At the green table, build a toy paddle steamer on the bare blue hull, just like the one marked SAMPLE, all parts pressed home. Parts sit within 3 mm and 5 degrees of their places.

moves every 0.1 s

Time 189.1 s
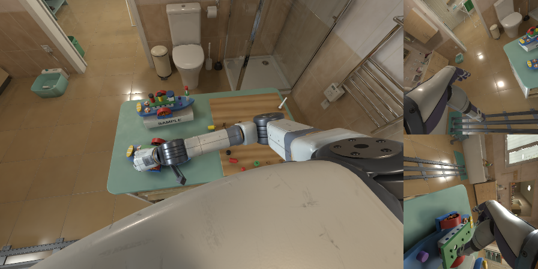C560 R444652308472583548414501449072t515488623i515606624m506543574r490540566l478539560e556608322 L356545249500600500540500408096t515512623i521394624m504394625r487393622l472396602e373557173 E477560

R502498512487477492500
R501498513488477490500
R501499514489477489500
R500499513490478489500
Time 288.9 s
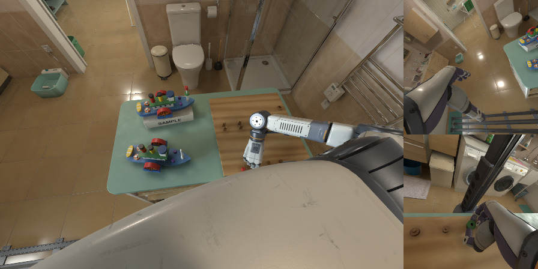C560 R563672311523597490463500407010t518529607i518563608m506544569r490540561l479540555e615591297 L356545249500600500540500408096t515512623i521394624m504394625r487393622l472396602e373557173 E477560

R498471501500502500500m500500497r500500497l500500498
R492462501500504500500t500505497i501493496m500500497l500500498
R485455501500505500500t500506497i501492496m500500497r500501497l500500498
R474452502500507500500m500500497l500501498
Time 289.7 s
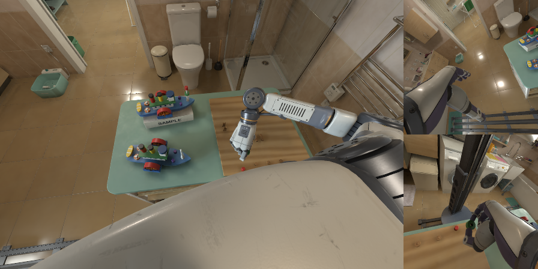C560 R541643312521597486447500415010t518529607i518563608m506544563r490542556l478541551e612589303 L356545249500600500540500408096t515512623i521394624m504394625r487393622l472396602e373557173 E477560

R440487504500511500500m500501499r499502499
R439493504500511500500
R437497504500511500500
R437499505500510500500
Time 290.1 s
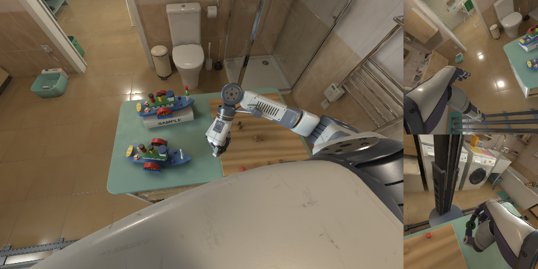C560 R517640313520597483436500423010t518529607i518563608m506545562r490543556l478542551e596602309 L356545249500600500540500408096t515512623i521394624m504394625r487393622l472396602e373557173 E477560

R438500505500510500500
R439501504500510500500
R441502504500509501500
R446504503500507501500
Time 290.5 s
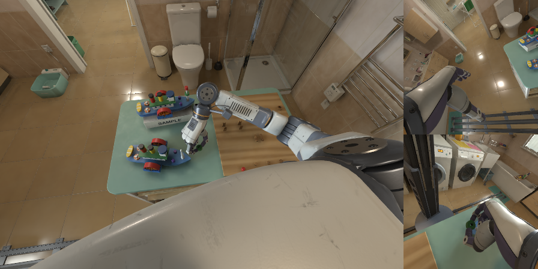C560 R497641314518596481428500431010t518529607i518563608m506545562r490543556l478542551e577609314 L356545249500600500540500408096t515512623i521394624m504394625r487393622l472396602e373557173 E477560

R452504503501506501500
R460505502501504500500
R468507502501503500500
R478509501500502501500
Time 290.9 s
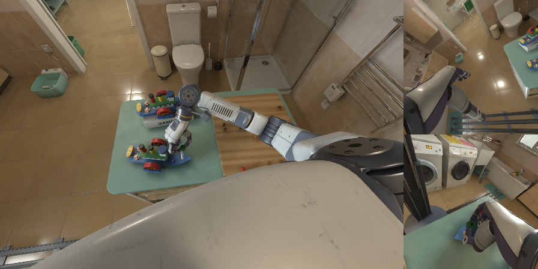C560 R479643315517596480424500436010t518529607i518563608m506545562r490543556l478542551e563612317 L356545249500600500540500408096t515512623i521394624m504394625r487393622l472396602e374557173 E477560

R487510501
R495508501
hold
hold
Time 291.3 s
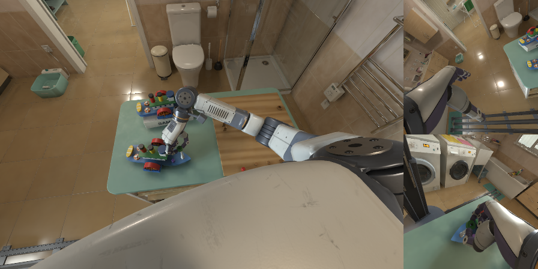C560 R477646315516597480423499436010t518529607i518563608m506545562r490543556l478542551e560613316 L356545249500600500540500408096t515512623i521394624m504394625r487393622l472396602e373557173 E477560

hold
hold
R501501500505500503500
R502501500509500506500
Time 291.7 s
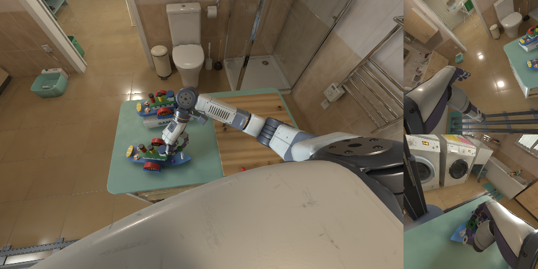C560 R477646316514598483423500436010t518529607i518563608m506545562r490543556l478542551e561613316 L356545249500600500540500408096t515512623i521394624m504394625r487393622l472396602e374557173 E477560

R502502500509500507500
R502502500507500506500
R501503501505500503500
R500503500502500501500
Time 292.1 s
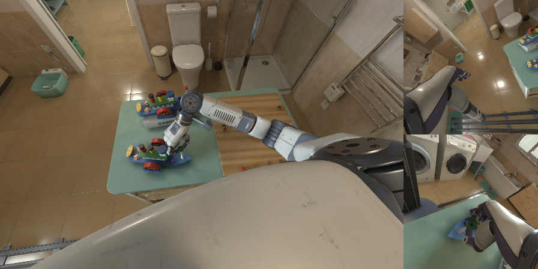C560 R477647316508599492423501436010t518529607i518563608m506545562r490543556l478542551e566614314 L356545249500600500540500408096t515512623i521394624m504394625r487393622l472396602e373557173 E477560

R499504500
R500505500
R500508500
R500512500
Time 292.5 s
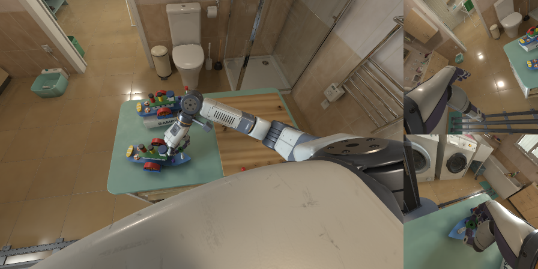C560 R477649316508599492423501436010t518529607i518563608m506545562r490543556l478542551e566614314 L356545249500600500540500408096t515512623i521394624m504394625r487393622l472396602e374557173 E477560

R500513500
R500513500
R500513500
R500514500
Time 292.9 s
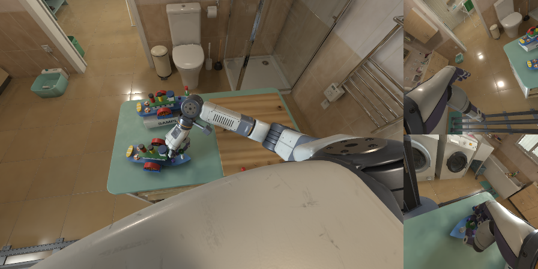C560 R477655316508599492423501436010t518529607i518563608m506545562r490543556l478542551e566615312 L356545249500600500540500408096t515512623i521394624m504394625r487393622l472396602e373557173 E477560

R500514500
R500513500
hold
R500503500
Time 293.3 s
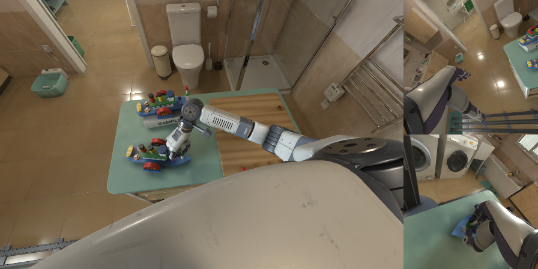C560 R477659316508599492423501436010t518529607i518563608m506545562r490543556l478542551e566616311 L356545249500600500540500408096t515512623i521394624m504394625r487393622l472396602e373557173 E477560

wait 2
Rt500503498i501495498
R500500500t500499500i500499500
Rt500498500i500502500
Rt499495502i499504500
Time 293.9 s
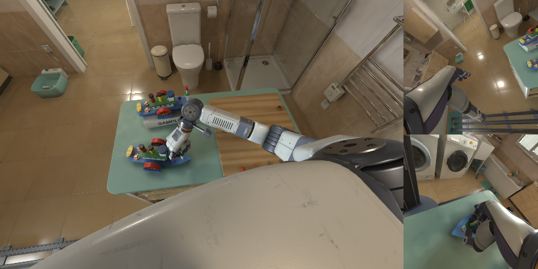C560 R477659316508599492423501436013t518527607i518564609m506545562r490543556l478542551e566616311 L356545249500600500540500408096t515512623i521394624m504394625r487393622l472396602e373557173 E477560

Rt499492499i499510499m500499503r500499502l500499502
Rm500499506r501496503l500499504
Rt499498498i499505499r500499505l500499503
Rm500500506r500499503l501499505
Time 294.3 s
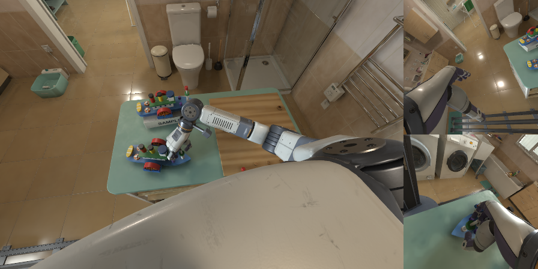C560 R477659316508599492423501436023t517520606i517573608m506544567r490540559l478540554e566616311 L356545249500600500540500408096t515512623i521394624m504394625r487393622l472396602e373557173 E477560

R500497500m500500506r500501505
R500491500i500499500l501499504
R502483500t500501500m500499503r500499505
R507476499500499500500t500504499i500496499m500499500r500499501l501500500
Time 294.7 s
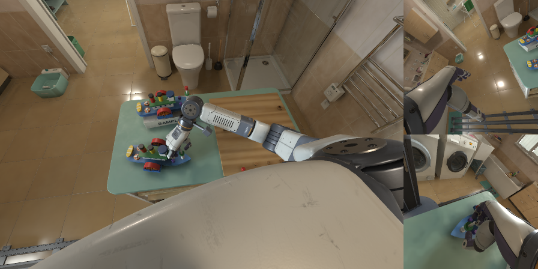C560 R478654316508599492423501436021t517522606i517572607m506544574r490540565l479539559e566616312 L356545249500600500540500408096t515512623i521394624m504394625r487393622l472396602e373557173 E477560

R518474496501497501500t500501500i500499500m500500501r500499502l500500501e515495502
R533477493501494501500t500504499i500496499m500500499r500500499l500500499e528493498
R547483491501492501500t500500501i500499500m500500501r500500501l500500501
R555488490501491501500t500503500i500496499m500500499r500501499l500500499
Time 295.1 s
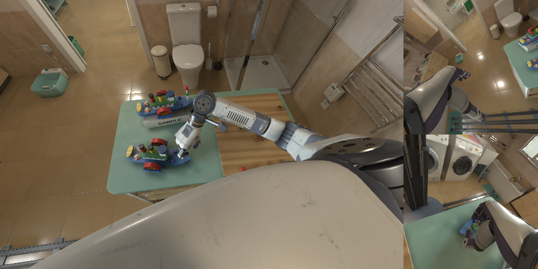C560 R489646314507600494427501431016t517525605i517568607m506543573r490540565l479539559e576612312 L356545249500600500540500408096t515512623i521394624m504394625r487393622l472396602e374557173 E477560

R558494489501490501500t500498501i500502501m500500501r500500501l500500501
R559497489501488502500
R559499489501487502500
R559501489501487502500
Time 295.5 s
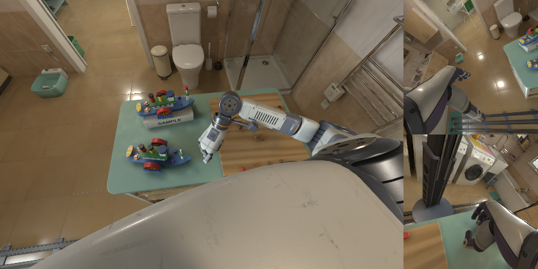C560 R511645310505600497439500421018t517524606i517570608m506543574r490540566l478539560e597604306 L356544249500600500540500408096t515512623i521394624m504394625r487393622l472396602e373557173 E477560

R558505489501488501500
R559510489501488501500
R555517490500488502500
R548523492500490502500
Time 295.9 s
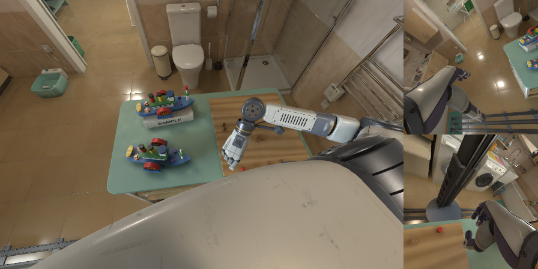C560 R535649306502600499454500411019t517524606i517570608m506543574r490540566l478539560e614589300 L356544249500600500540500408096t515512623i521394624m504394625r487393622l472396602e373557173 E477560

R539529493500492501500
R528531495501493501500
R519531497501494501500
R510528498500496501500
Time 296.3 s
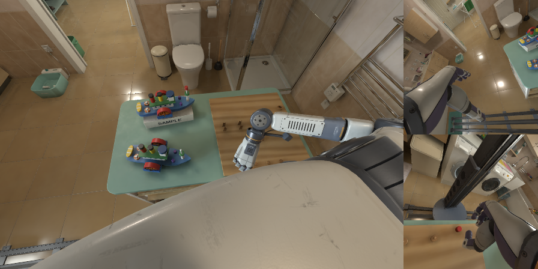C560 R546661304500600500462500408019t517524606i517570608m506543574r490540566l478539560e619584296 L356544249500600500540500408096t515512623i521394624m504394625r487393622l472396602e373557173 E477560

R505522499500498500500
R502516499500499500500
R500510500
hold
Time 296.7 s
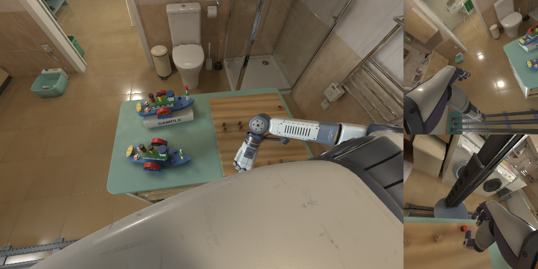C560 R546667304500600500463500407019t517524606i517570608m506543574r490540566l478539560e618587295 L356544249500600500540500408096t515512623i521394624m504394625r487393622l472396602e373557173 E477560

R500501500
hold
hold
R500503501
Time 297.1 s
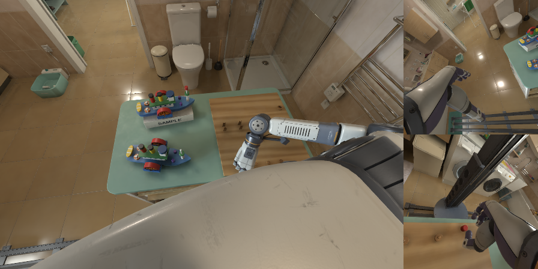C560 R547667304500600500463500407019t517524606i517570608m506543574r490540566l478539560e618587295 L356544249500600500540500408096t515512623i521394624m504394625r487393622l472396602e373557173 E477560

R500507501
R500512501
R499515500500499499500
R499515500
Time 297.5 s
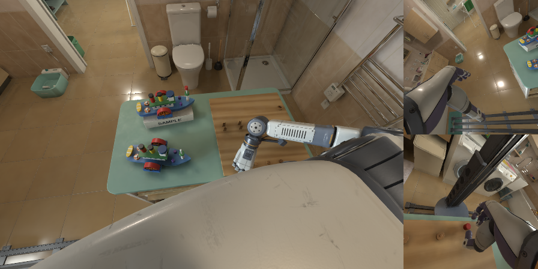C560 R546672304500600500463500407019t517524606i517570608m506543574r490540566l478539560e617590294 L356544249500600500540500408096t515512623i521394624m504394625r487393622l472396602e373557173 E477560

R500513500t501505500i500495500
R500511500
R500508500
R500505500t500502500i500495500
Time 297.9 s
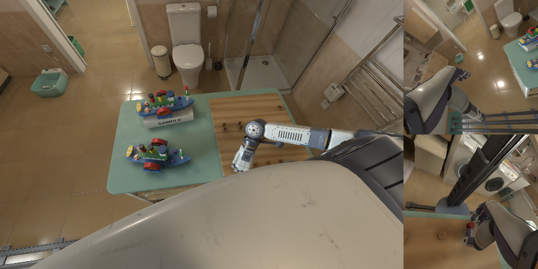C560 R547675304501600500464500407012t518528606i517566608m506543574r490540566l478539560e615593294 L356544249500600500540500408096t515512623i521394624m504394625r487393622l472396602e373557173 E477560

Rt500501500i501495500
Rt500502500i501495500
Rt500503500i501495500
Rt500504500i500495500
Rt500502500i500497500
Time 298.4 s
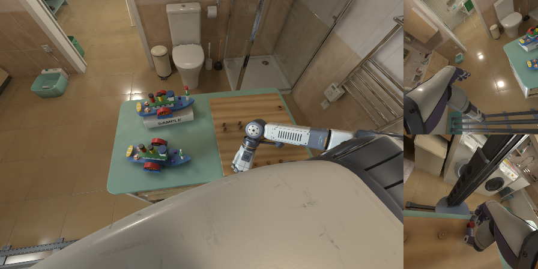C560 R547676304501600500464500407006t517531607i518560608m506543574r490540566l478539560e615593294 L356544249500600500540500408096t515512623i521394624m504394625r487393622l472396602e373557173 E477560

Rt500501498i500498498
Rt501504497i501496497m500500497r500500498l501500497
Rt501506497i501494496r500500497
R500497500m500500497
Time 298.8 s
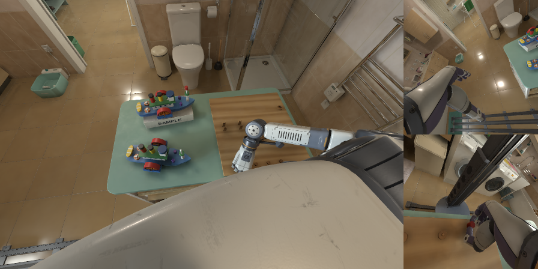C560 R547676304501600500464500407005t518532606i518559608m506544572r490540564l479539558e615593294 L356544249500600500540500408096t515512623i521394624m504394625r487393622l472396602e373557173 E477560

R500491500t500506498i501492497m500500497r500500497l501500497
R499481500500501500500m500500497r500500497
R498471500m500500497
R495462501500502500500i502492496m500500497r500500497l500500498
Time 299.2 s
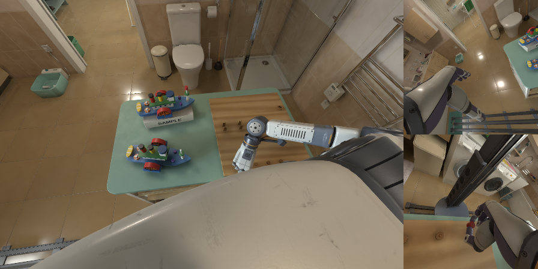C560 R546669304501600500463500407004t518532606i518559609m506544568r490540561l479539555e617590295 L356544249500600500540500408096t515512623i521394624m504394625r487393622l472396602e373557173 E477560

R490454502500503500500
R480450504500504500500m500500497r500501497l500500498
R469450505500505500500
R459457507500505500500i501492495m500500497l500501498
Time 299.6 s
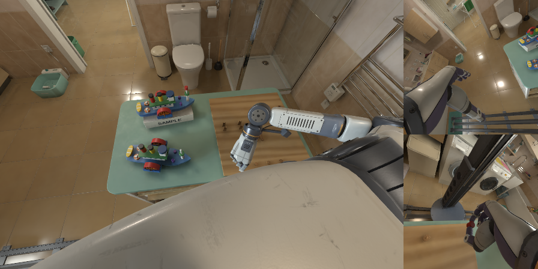C560 R541653305501600500459500409004t518532606i519559609m506544566r491540558l479539553e617585298 L356544249500600500540500408096t515512623i521394624m504394625r487393622l472396602e373557173 E477560

R451466509500506500500
R445476510499506501500m500501498r499501499
R441486511499506501500
R439493511500506500500r499501499l500501500
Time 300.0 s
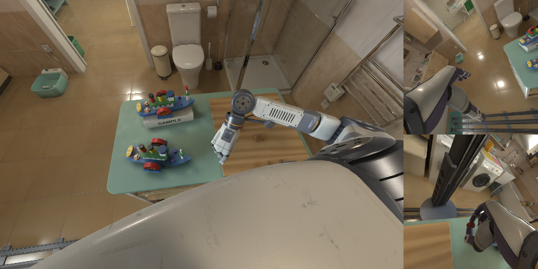C560 R519641309500600500451500413005t518532607i519559608m506544563r490541557l479540551e603598306 L356544249500600500540500408096t515512623i521394624m504394625r487393622l472396602e373557173 E477560

R438497511500506500500
R440500510500505500500
R443502509500505501500r500502499
R448503508501504500500
